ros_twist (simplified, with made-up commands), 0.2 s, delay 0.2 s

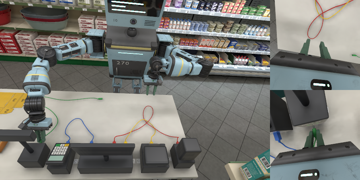R 663 -463 911, 42 0 -91, 0 -100 0, 11. L 385 140 1021, 18 0 -98, 3 -100 0, 34. Base. Camera 1048 -44 1665, -73 9 -68, 3 100 9

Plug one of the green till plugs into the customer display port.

right_twist: {linear: {x: 0.032, y: 0.000, z: 0.000}, angular: {x: 0.00, y: 0.00, z: 0.00}}
right_gripper: {position: 0.000}
left_twist: {linear: {x: 0.000, y: 0.000, z: 0.000}, angular: {x: 0.00, y: 0.00, z: 0.00}}
left_gripper: {position: 0.034}
cmd_vel: {linear: {x: 0.000, y: 0.000}, angular: {z: 0.00}}
